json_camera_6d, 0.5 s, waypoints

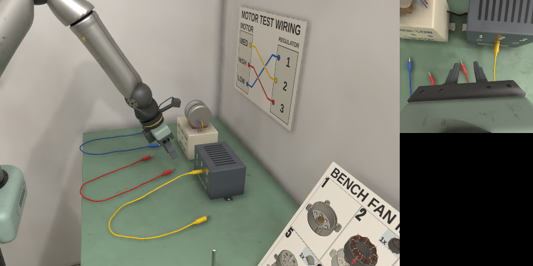R -91 59 1066, 36 74 57, 45 40 -80, 34. Camera 606, 2 -90 -43
{"arm": {"position": [-0.091, 0.059, 1.066], "rotation": [0.814, -0.549, 0.190, 0.453, 0.396, -0.799], "gripper": 0.034}}

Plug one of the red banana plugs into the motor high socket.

{"arm": {"position": [-0.184, 0.026, 1.148], "rotation": [0.695, -0.625, 0.357, 0.652, 0.336, -0.680], "gripper": 0.039}}
